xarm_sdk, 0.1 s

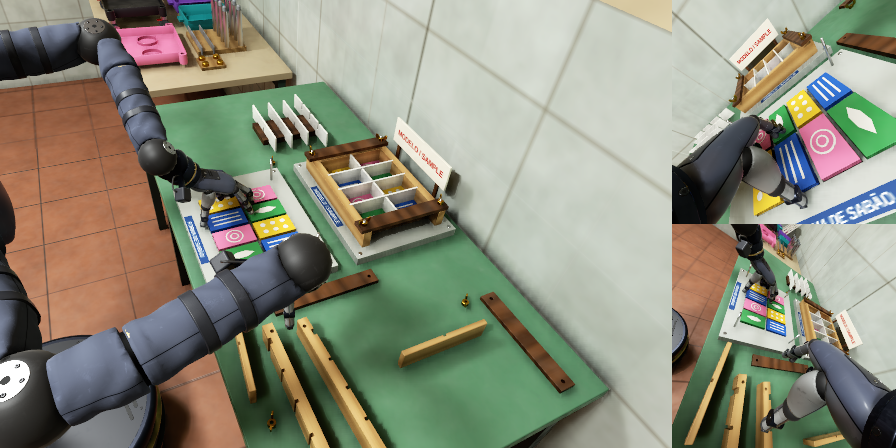R 460 -474 172, 1 0 -100, 57 82 1, 95, tips 15 -8 124, 24 101 126, 7 102 125, -10 40 66, -21 39 60. L 516 -114 43, 10 0 -100, -98 17 -10, 96, tips 15 9 124, 24 -102 125, 7 -102 125, -10 -41 66, -21 -39 60. Base. Camera 181 -884 801, 48 55 -68, 80 -59 9
right.set_servo_cartesian([459.8, -473.9, 172.3, 179.7, 0.2, 145.0])
right.set_gripper_position(840)
right.move_thumb(14.8, -8.4, 124.1)
right.move_index(23.9, 101.1, 125.9)
right.move_middle(6.7, 101.8, 125.3)
right.move_ring(-9.9, 40.4, 66.0)
right.move_little(-21.0, 39.2, 59.6)
left.set_servo_cartesian([516.0, -114.3, 42.5, -174.5, 0.8, -99.7])
left.set_gripper_position(848)
left.move_thumb(15.2, 8.6, 124.1)
left.move_index(24.2, -102.2, 125.4)
left.move_middle(6.5, -102.2, 125.0)
left.move_ring(-9.9, -40.7, 66.2)
left.move_little(-21.0, -38.6, 59.6)
base.move(0.0, 0.0, 0.0)

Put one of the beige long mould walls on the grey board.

right.set_servo_cartesian([458.4, -477.4, 169.0, 179.7, 0.2, 143.0])
right.set_gripper_position(750)
right.move_thumb(14.8, 0.6, 124.2)
right.move_index(23.9, 96.1, 124.8)
right.move_middle(6.7, 93.8, 125.3)
right.move_ring(-9.9, 40.4, 65.6)
right.move_little(-21.1, 39.3, 59.3)
left.set_servo_cartesian([515.6, -110.6, 54.3, -174.5, 0.8, -100.2])
left.move_thumb(15.3, 8.6, 124.3)
left.move_middle(6.5, -102.4, 125.0)
left.move_little(-20.7, -38.7, 59.7)
